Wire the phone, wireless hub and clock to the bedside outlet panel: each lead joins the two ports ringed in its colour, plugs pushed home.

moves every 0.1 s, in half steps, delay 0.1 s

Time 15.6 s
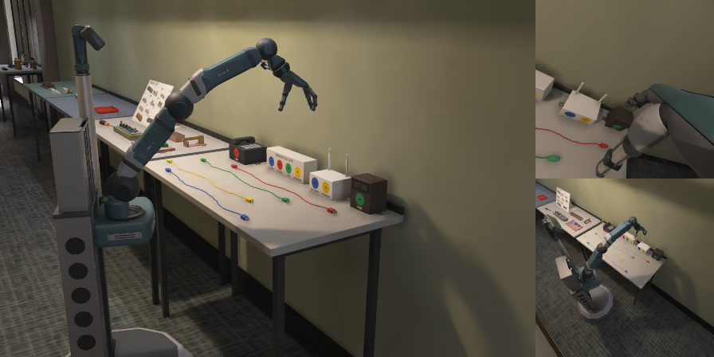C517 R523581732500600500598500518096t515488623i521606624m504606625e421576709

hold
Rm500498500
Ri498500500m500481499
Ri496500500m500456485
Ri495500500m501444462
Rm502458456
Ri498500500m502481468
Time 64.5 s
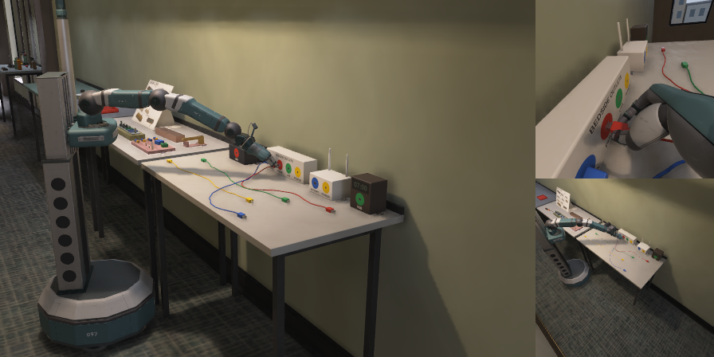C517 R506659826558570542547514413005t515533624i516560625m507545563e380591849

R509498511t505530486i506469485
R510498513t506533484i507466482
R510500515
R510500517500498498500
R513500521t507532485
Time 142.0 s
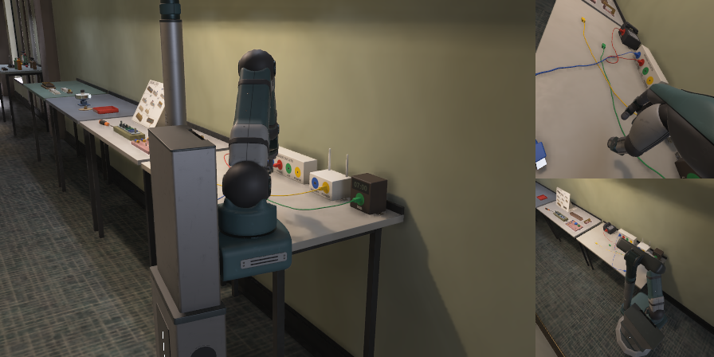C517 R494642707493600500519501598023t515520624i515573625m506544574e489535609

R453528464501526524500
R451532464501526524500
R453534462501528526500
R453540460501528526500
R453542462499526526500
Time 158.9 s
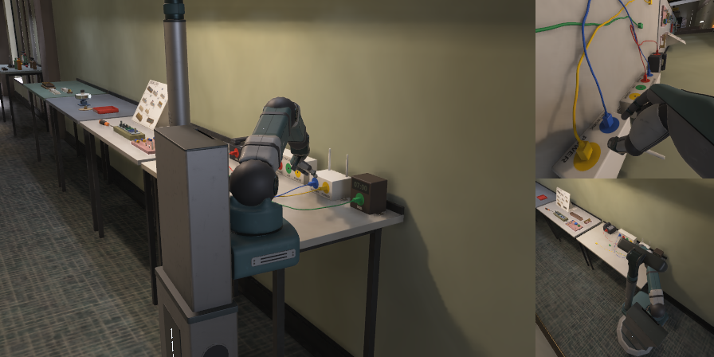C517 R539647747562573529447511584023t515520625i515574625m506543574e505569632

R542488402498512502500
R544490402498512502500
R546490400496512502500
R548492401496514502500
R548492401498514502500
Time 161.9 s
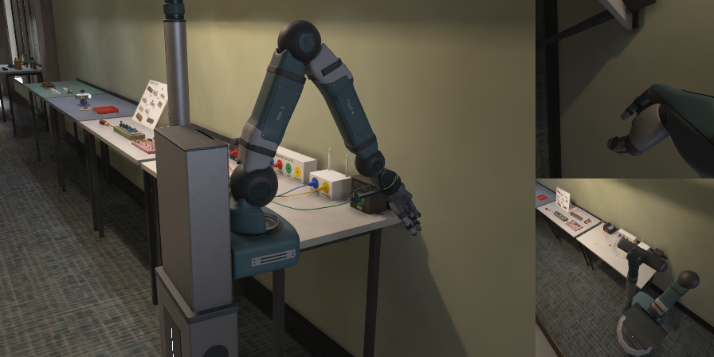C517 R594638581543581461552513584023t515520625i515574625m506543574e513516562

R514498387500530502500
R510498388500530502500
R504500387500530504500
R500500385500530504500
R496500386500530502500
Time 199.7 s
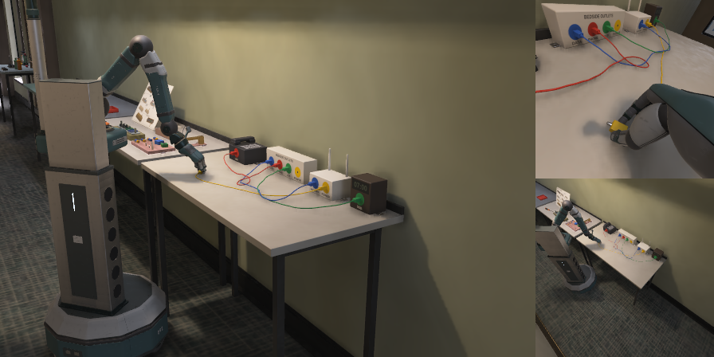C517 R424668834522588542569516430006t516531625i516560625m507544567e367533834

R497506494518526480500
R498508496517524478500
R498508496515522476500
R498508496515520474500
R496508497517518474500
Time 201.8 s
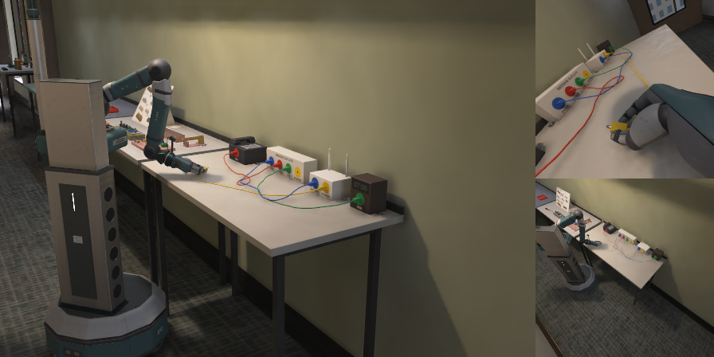C517 R426665831580539547544516412005t516532624i516560625m507544565e384555829

R550420478496502502500t500509498i501492498
R559422470496502502500
R570432463495502505500
R577446458493502505500
R583462453493502505500i501490497
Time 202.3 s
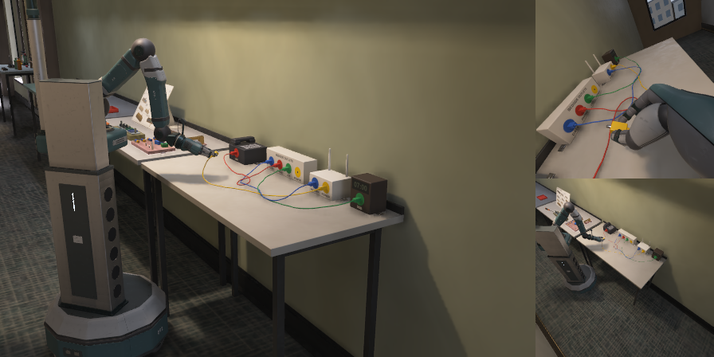C517 R441645824579543544542514410006t515532625i516561626m507545563e368535830

R586478449493502505500t501511497i502488496
R590492446493502505500t501513496i502486495
R590500446493502505500t501515496i502485495
R588508447493502505500t501517495i502484494
R588516447493502505500t501518494i503482494
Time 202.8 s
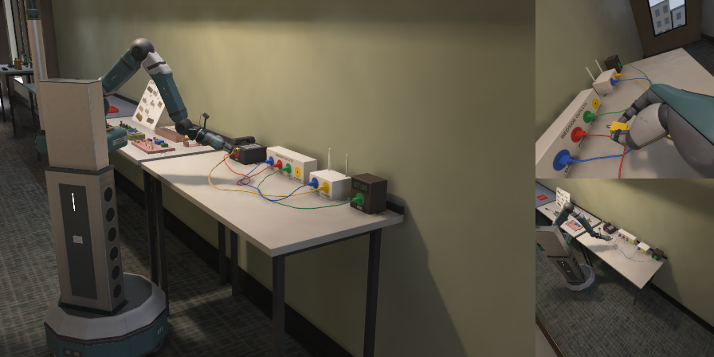C517 R465639811577549540540510409005t516532625i515560626m507545563e369537827

R586526447495502505500
R584534447495502505500
R582542449494500503500i503482493
R579550454496500502500
R580554460496500502500
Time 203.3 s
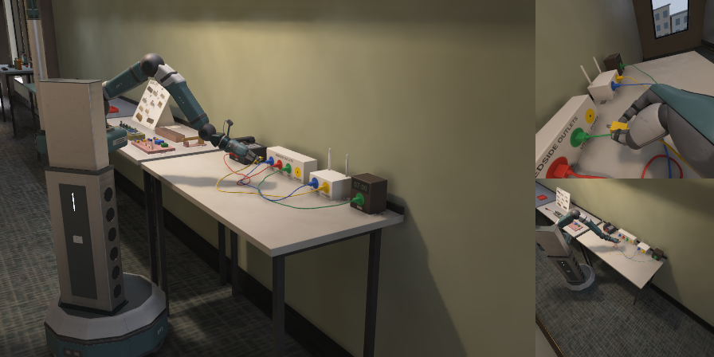C517 R489646797575555537540507409005t516533625i515560626m507545563e380553821

R581554468
R580546480498498500500
R576536495498496500500
R563524504
R550516510500496498500
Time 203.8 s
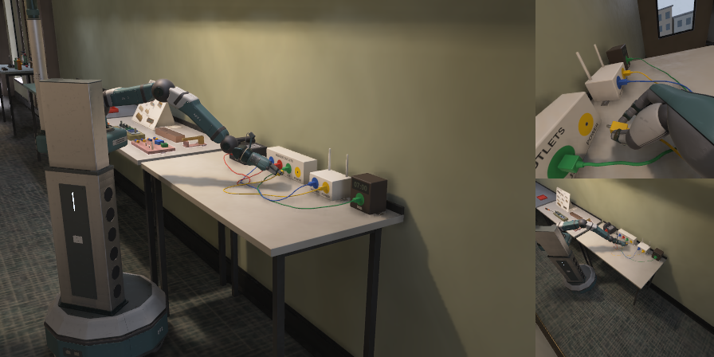C517 R512659791573557537541506409005t516533625i515560626m507545563e390579818

R536508512
R526504511500498500500t501515495i503485495
R513502506t500514496i502486496m500500499
Rt500508497i501491497
Rt500508498i501491497
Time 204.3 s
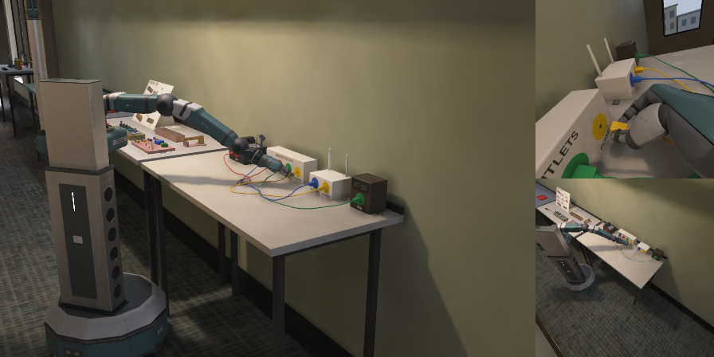C517 R521661794572557539543506410005t516533625i516561626m507545563e393592820

hold
R500500502
R501500506
R501500508 B500500498
R501500506500498500500 B500500495
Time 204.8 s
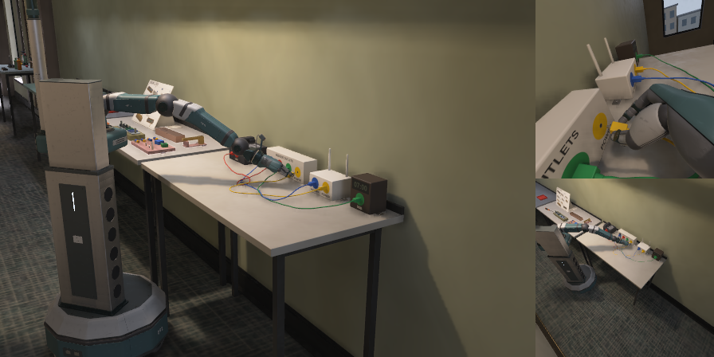C517 R521661794572557539544506410006t515532625i516560626m507545562e393592820

R501500508 B500500493
R501500512 B499500491
R502500518500498500500 B499500490
R503500524500496500500 B500500487
R505500528500496500500 B500500486
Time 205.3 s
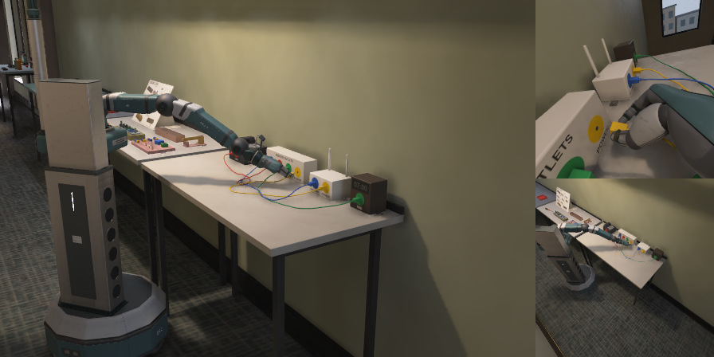C517 R520661791573557538543506410006t515532625i516560626m507545562e393592819

R506500535500496500500 B500500486
R507500541500494500500 B500500484
R508498545500494500500 B500500482
R508498547500494500500 B500500481
R508498551500492500500 B500500480
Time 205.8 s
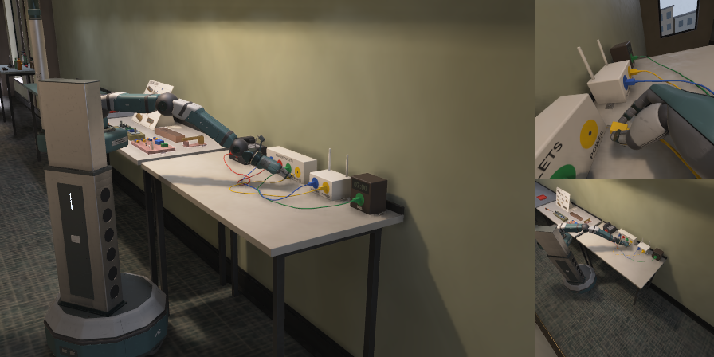C517 R520661789573557537541506409006t515532625i516560626m507545562e393591817

R511500557500492500500 B499500479
R512500561500492500500 B499500479
R512500563500492500500 B500500477
R512500563500492500500 B500500477
R512500567500490500500 B500500477
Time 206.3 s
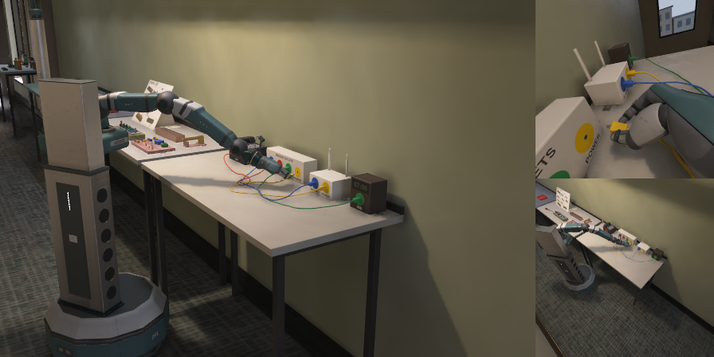C517 R520661786574557536541506409006t515532625i516560626m507545562e394589816

R513500569500490500500 B500500476
R513498571500490500500 B499500476
R513500573500490500500 B499500477
R513500571500490500500 B500500476
R513498571500490500500 B500500476
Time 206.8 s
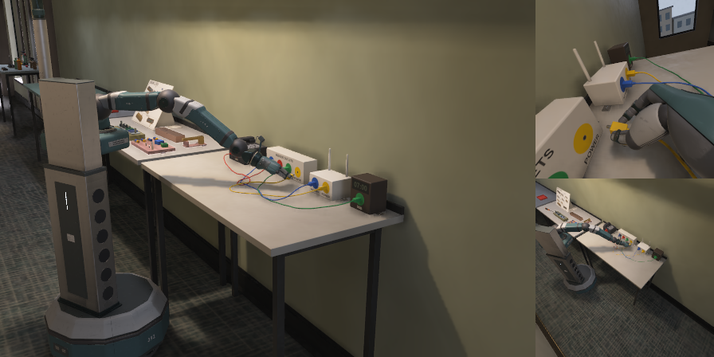C517 R519661786574557536541505409006t515532625i516560626m507545562e395587815

R513500571500490500500 B500500477
R513500571500490500500 B500500478
R513500569502490500500 B499500478
R513500569502490500500 B499500479
R512498565500490500500 B500500479
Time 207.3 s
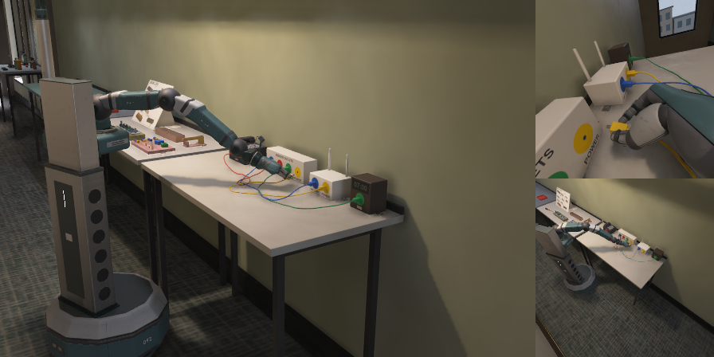C517 R520661787573557536541506409006t515532625i516560626m507545562e396585815

R512498561500490500500t501510497i501492498m500500501 B500500481
R512500563500492500500 B500500483
R511500559500492498500 B500500484
R511500555500492500500 B500500486
R508500549500492500500 B499500487
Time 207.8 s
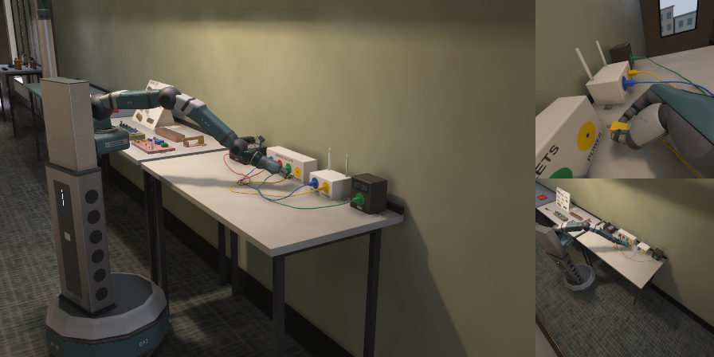C517 R520661788573557537542505409005t516533624i515561626m507545563e397584815

R508498545500494500500 B499500488
R507500539502494500500 B500500490
R506500533 B500500492
R506500532500496500500 B500500494
R503500526500496500500 B500500495
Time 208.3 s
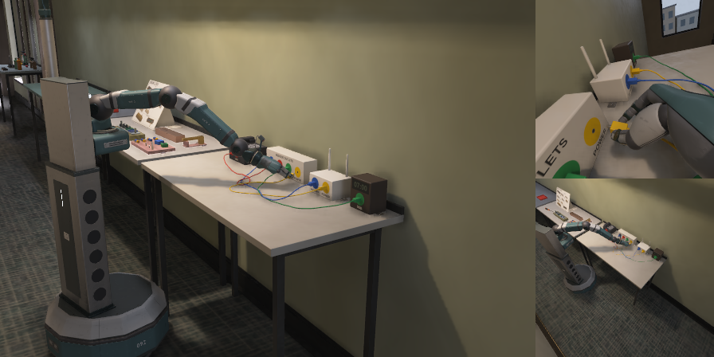C517 R520661791573557538543506410005t516533624i515561626m507545563e397583816

R502500520500496500500
R504500518
R502500514500498500500
R501500510
hold
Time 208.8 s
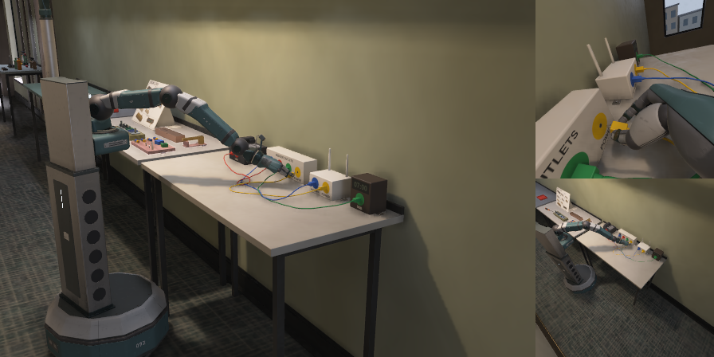C517 R521661794572557539544506411005t516533624i515561626m507545563e398583817

Rt500508498i502490497
hold
hold
R502498500501500508500
R504494498504500518500
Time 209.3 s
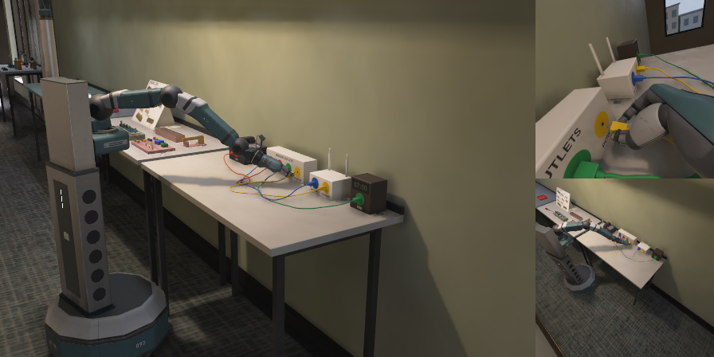C517 R521661795572557540545506411006t516532625i516561626m507545563e398583817

R508492497505500524500
R508492497505498526500
R508494499503498522500
R506496501502498516500
R504498501
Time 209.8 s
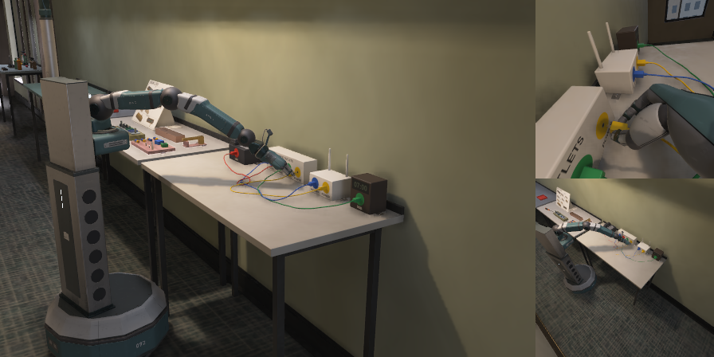C517 R522660794559568543543518412006t516532625i516561626m507545563e398586817

R502498500500500502500
hold
hold
R500502500
hold
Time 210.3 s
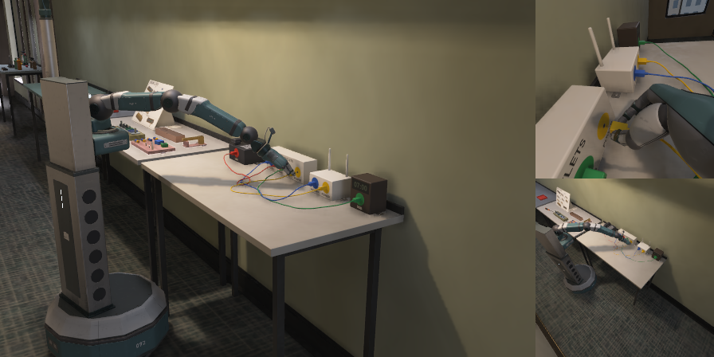C517 R523659794557570543543520412006t516532625i516561626m507545563e398588817

R502500504502500500500
R507500505
R506500503
R504500503
hold
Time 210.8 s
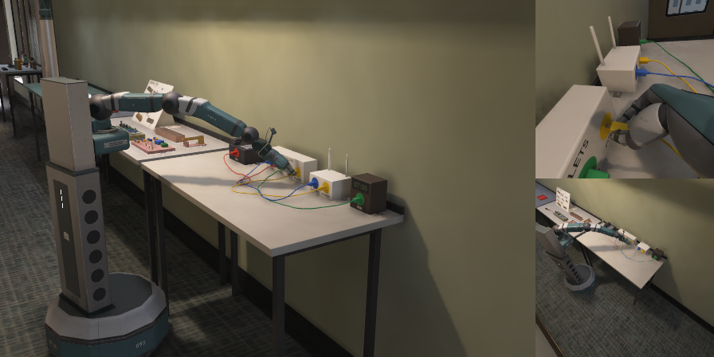C517 R524660795557570544543521412006t516532625i516561626m507545563e399590818

hold
R502500500
hold
hold
hold
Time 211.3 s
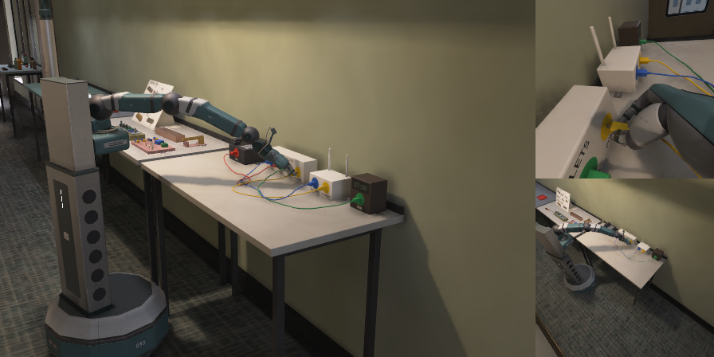C517 R524660795557570544543521412006t515532625i516561626m507545563e399590818

Rt501509498
Rt501511497i501488496
Rt501515495i502484494
Rt503524491i504476490m500499501
R500500502t502520493i503480492m500499500
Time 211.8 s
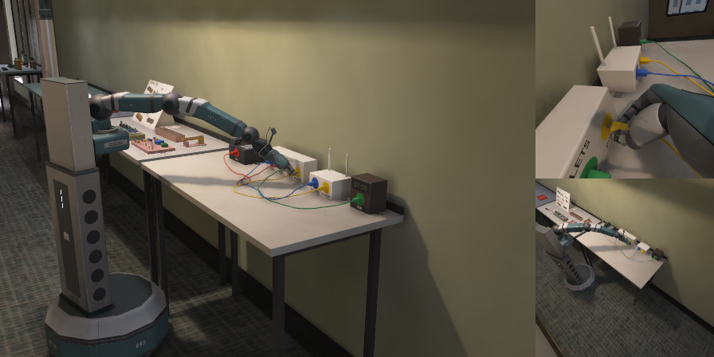C517 R524660795557570544543520412005t515533624i516560626m507545563e399590818

R502498504t502517494i503483493
R505496507500498500500t502520493i502479492m500500499
R505498509t502519494i503481493
R507498509t503522492i504477491
R509498511500498500500t503524490i505473488
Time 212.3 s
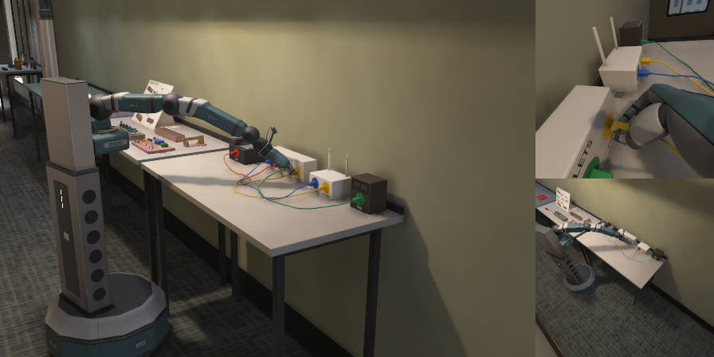C517 R525659796556570544543521412004t515534624i515561626m507545563e399591818

R510496513t504528488i506470486
R510498513t505530486i507467483
R510498515t506533484i508464480
R510500519
R510500519500498498500i507465482
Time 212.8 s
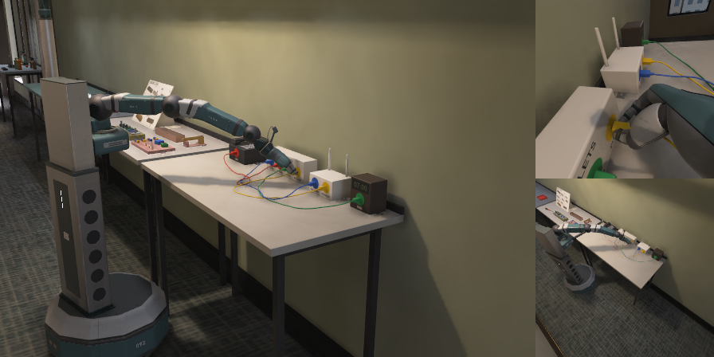C517 R526659797556570544543521412003t514535624i515561626m507545563e399593818

R508500519
R506500517500498500500
hold
hold
R505500507t505522491i505473489
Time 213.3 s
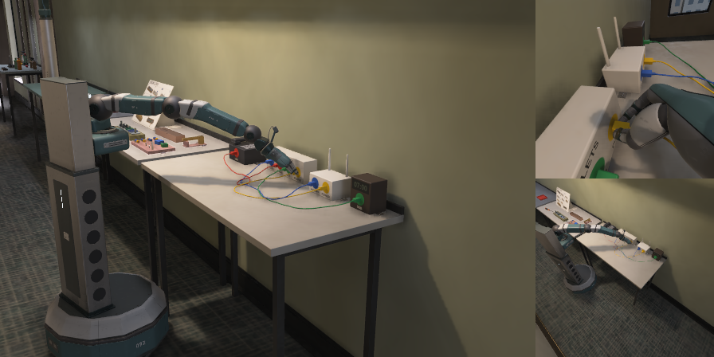C517 R526659797556570545544521413002t514536623i515562626m507545563e399594819

R504502500500500498500t501507498i501492498
R504500500t500499500i500502500
R502500504500500500500t500498500i500504500
R502502502t500495500i500505500m500500501
Rt501491500i500508499m500500502
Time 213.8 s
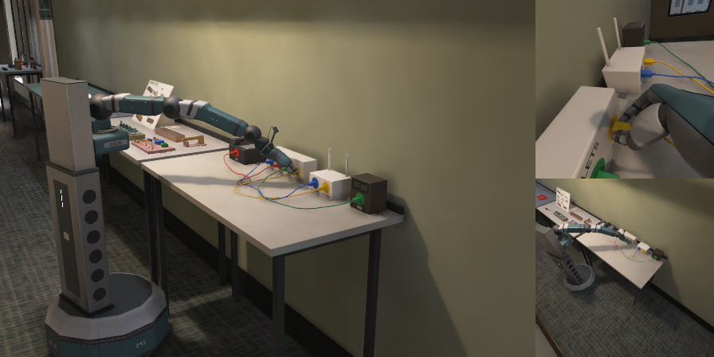C517 R526659797556570544544520412007t514533624i515565626m507545563e399595818

Rt502491500i500505499m500499507
R500500500t501495500i500502500m499499509
hold
R498496498i500499500m500500505
R491476493500502500500m500500502
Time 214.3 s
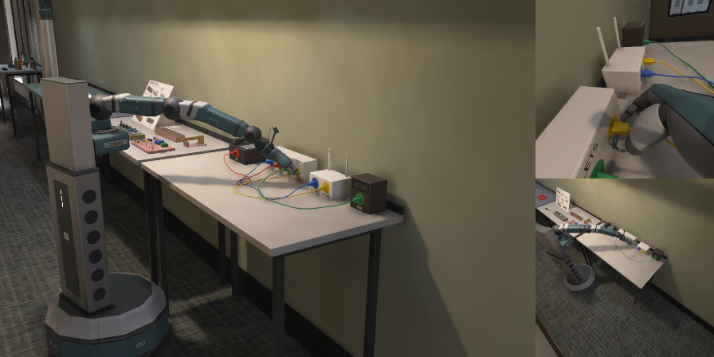C517 R527659797556570544544520412017t515524624i515570626m506543572e399596818

R482454486i500499500m500500502
R465438474500504500500
R447432464500508500500
R434430458500508500500
R428438457500508502500
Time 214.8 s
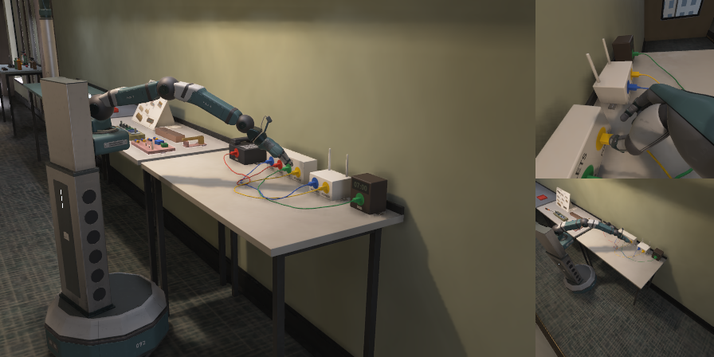C517 R517645790559569542540520410017t515524624i515569626m506543574e395574816

R433448460500508502500
R446460468500506502500
R468478482500504502500
hold
hold
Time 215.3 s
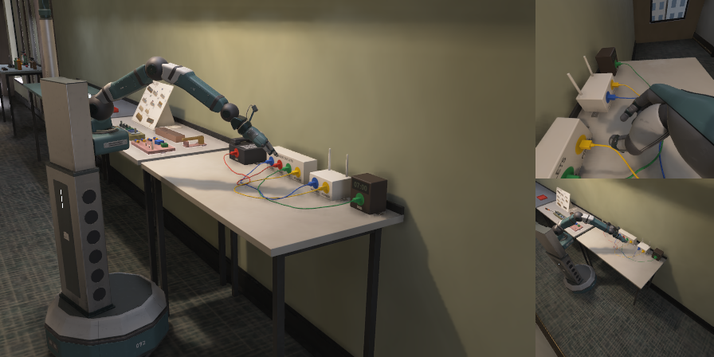C517 R504634782561570538534520408017t515524624i515569626m506543574e386554814

hold
hold
hold
hold
hold
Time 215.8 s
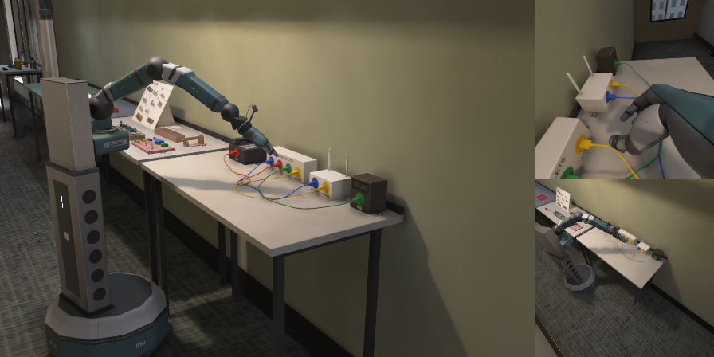C517 R504634782560570538534521408017t515524624i515569626m506543574e386554814

hold
hold
hold
hold
hold
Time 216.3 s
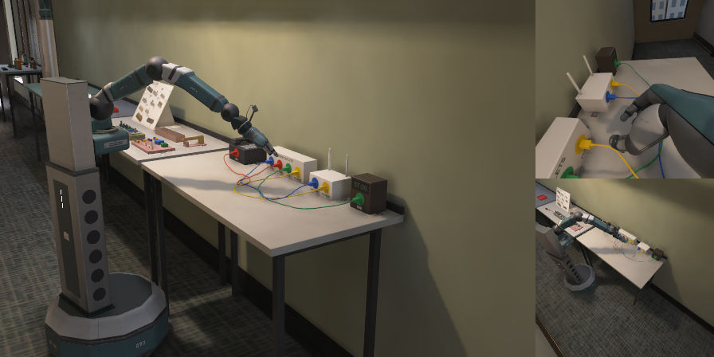C517 R504634782560570538534521408017t515524624i515569626m506543574e386554814

done
